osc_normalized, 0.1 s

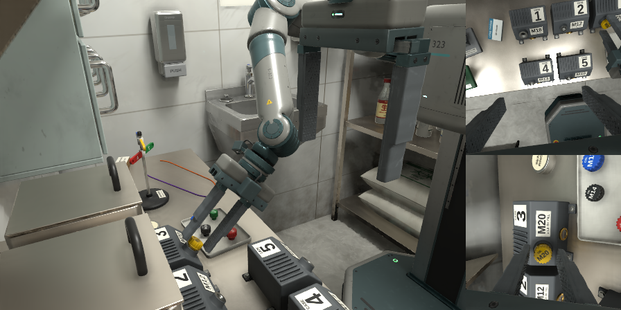R 799 -23 77, 70 -1 -71, -70 13 -70, 44. L 674 208 326, 0 0 -100, 0 -100 0, 128. Camera 949 488 480, -38 -84 -39, -90 43 -4

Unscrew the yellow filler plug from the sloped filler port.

[0.003, 0.002, -0.001, 0.242, 0.004, -0.225, 0.31, 0.000, -0.001, 0.000, 0.000, 0.000, 0.000, -1.00]
